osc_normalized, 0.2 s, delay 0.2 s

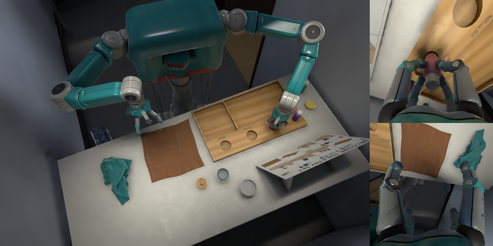R 372 -201 360, 1 1 -100, -43 -90 -1, 126, tips 0 -73 123, 72 0 123, 0 72 123, -72 0 123. L 400 423 93, -1 -1 -100, 0 -100 1, 26, tips 0 19 123, 18 0 123, 0 -20 123, -22 0 123. Base. Camera 922 -73 1355, -44 3 -90, 19 98 -6

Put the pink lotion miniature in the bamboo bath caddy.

[0.000, 0.000, 0.000, 0.000, 0.000, 0.000, -1.00, 0.000, 0.000, 0.000, 0.000, 0.000, 0.000, 0.000, 0.000, 0.000, 0.000, 0.000, 0.000, 0.002, 0.003, -0.031, 0.000, 0.000, 0.000, 0.82, 0.000, 0.000, 0.000, 0.005, -0.006, -0.001, 0.000, 0.000, 0.000, 0.001, -0.006, -0.001, 0.000, 0.000, 0.000]
